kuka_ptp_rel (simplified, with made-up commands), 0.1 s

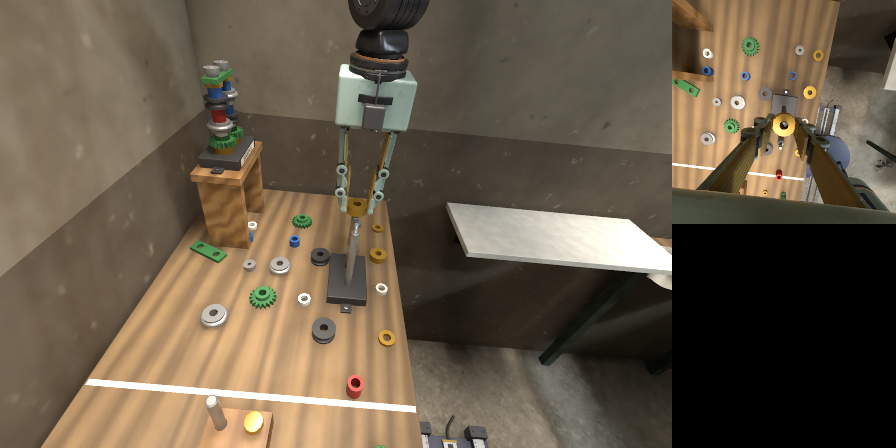R joints -13 30 105 0 45 42, 735 167 223, 0 0 -100, -48 -88 0, 40. Torso joints 143. Base. Camera 301 462 566, 68 -39 -62, -44 -89 8

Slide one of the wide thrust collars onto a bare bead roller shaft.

PTP_REL {A1 0.00, A2 0.72, A3 0.62, A4 0.00, A5 -1.35, A6 0.00}
GRIP(30.3)
